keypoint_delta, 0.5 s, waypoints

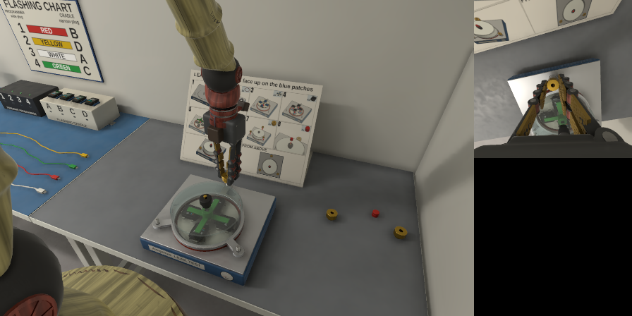R -40 508 589, -1 100 0, 84 0 -54, 25. Base. Camera 1393, -2 61 79, 100 3 0

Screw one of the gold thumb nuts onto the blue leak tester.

R500514500521500487479500513
